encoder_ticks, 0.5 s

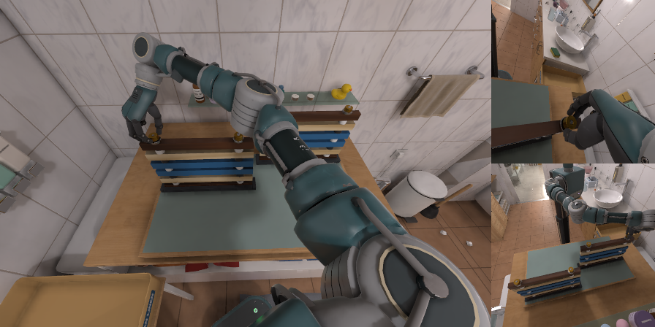R joints 89 16 -76 42 116 -96 -85, 636 -33 1148, 1 0 -100, -42 91 0, 25, tips 15 26 124, 24 66 126, 6 66 126, -10 40 66, -21 39 59. Torso joints 806. Base. Head -32 50. Camera 121 -44 1524, 55 -34 -76, -53 -85 0
3058,2227,1182,2530,3368,960,1085,25,15,26,124,24,66,126,6,66,126,-10,40,66,-21,39,59,806,0,0,2048,1684,2612

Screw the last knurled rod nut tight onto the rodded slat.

3032,2355,1188,2767,3309,1170,1427,3,17,53,116,22,50,121,6,51,120,-10,40,63,-21,39,56,806,0,0,2048,1684,2612
